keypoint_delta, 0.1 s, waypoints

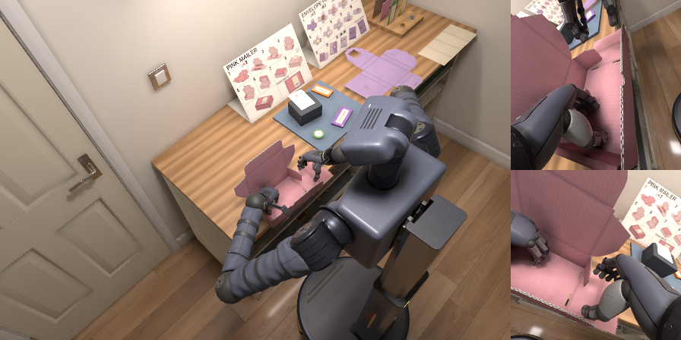R 78 1276 861, -18 98 -12, -64 -3 77, 64, tips 15 8 124, 21 87 125, 4 86 125, -13 87 122, -28 88 109. L -72 1347 757, -1 100 1, -34 0 -94, 45, tips 14 -17 125, 21 -76 126, 4 -77 126, -13 -77 121, -27 -79 109. Base. Camera 2184, -9 82 57, 99 11 0

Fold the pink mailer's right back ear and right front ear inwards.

R535495488489504503492496516t500500500i500500500m500500500r500499500l500500500 L500513499500499502498500493t502495500i500494501m499499500l500500500 B499500500
